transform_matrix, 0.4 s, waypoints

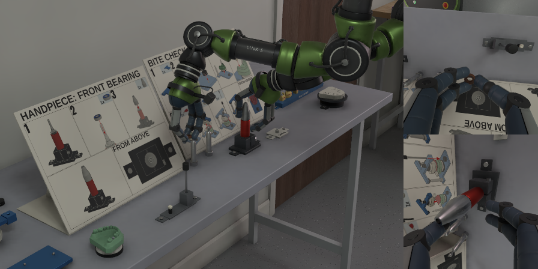R 437 159 99, 46 8 -88, -87 -15 -47, 39, tips 0 -27 145, 12 30 146, -12 29 146. L 415 432 154, 0 -8 -100, -1 100 -8, 3, tips 0 13 144, 12 -10 146, -12 -5 146. Base. Camera -579 1528 817, 60 -69 -41, -76 -65 -1
right matrix: 0.168 -0.870 0.464 0.437 -0.986 -0.147 0.080 0.159 -0.001 -0.471 -0.882 0.099; gripper: 0.039; thumb: 0.000 -0.027 0.145; index: 0.012 0.030 0.146; middle: -0.012 0.029 0.146
left matrix: -1.000 -0.013 -0.001 0.415 -0.013 0.997 -0.076 0.432 0.002 -0.076 -0.997 0.154; gripper: 0.003; thumb: 0.000 0.013 0.144; index: 0.012 -0.010 0.146; middle: -0.012 -0.005 0.146
base: 0.000 0.000 0.000

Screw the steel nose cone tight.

right matrix: 0.163 -0.874 0.458 0.416 -0.987 -0.143 0.080 0.127 -0.004 -0.465 -0.885 0.098; gripper: 0.047; thumb: 0.000 -0.034 0.146; index: 0.012 0.029 0.146
left matrix: -1.000 -0.012 0.002 0.415 -0.012 0.998 -0.067 0.427 -0.001 -0.067 -0.998 0.156; gripper: 0.000; thumb: 0.000 0.004 0.141; index: 0.012 0.004 0.140
base: 0.001 -0.001 -0.002
